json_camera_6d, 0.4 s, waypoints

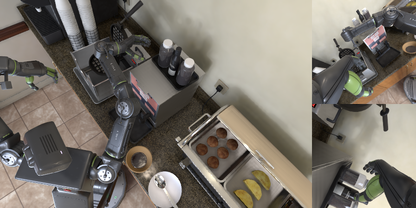R -56 -270 995, 92 33 22, 20 -87 44, 80, tips 15 0 124, 21 95 126, 4 94 126, -13 95 122, -27 92 108. L -482 -88 847, -7 46 89, -83 47 -30, 66, tips 15 -6 124, 24 -87 125, 6 -88 125, -10 -40 66, -22 -39 59. Camera 1285, 9 -44 -90
{"right": {"position": [-0.056, -0.270, 0.995], "rotation": [-0.334, 0.362, 0.871, 0.205, -0.874, 0.441], "gripper": 0.080, "thumb": [0.015, 0.000, 0.124], "index": [0.021, 0.095, 0.126], "middle": [0.004, 0.094, 0.126], "ring": [-0.013, 0.095, 0.122], "little": [-0.027, 0.092, 0.108]}, "left": {"position": [-0.482, -0.088, 0.847], "rotation": [0.551, 0.758, -0.350, -0.832, 0.465, -0.303], "gripper": 0.066, "thumb": [0.015, -0.006, 0.124], "index": [0.024, -0.087, 0.125], "middle": [0.006, -0.088, 0.125], "ring": [-0.010, -0.040, 0.066], "little": [-0.022, -0.039, 0.059]}}

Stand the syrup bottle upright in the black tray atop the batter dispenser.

{"right": {"position": [-0.066, -0.270, 0.991], "rotation": [-0.335, 0.362, 0.870, 0.206, -0.873, 0.442], "gripper": 0.080, "thumb": [0.015, 0.000, 0.124], "index": [0.021, 0.094, 0.126], "middle": [0.004, 0.094, 0.126], "ring": [-0.013, 0.095, 0.122], "little": [-0.028, 0.096, 0.107]}, "left": {"position": [-0.482, -0.089, 0.847], "rotation": [0.545, 0.761, -0.352, -0.836, 0.461, -0.297], "gripper": 0.067, "thumb": [0.016, -0.006, 0.124], "index": [0.025, -0.088, 0.125], "middle": [0.006, -0.088, 0.125], "ring": [-0.010, -0.040, 0.066], "little": [-0.021, -0.039, 0.059]}}
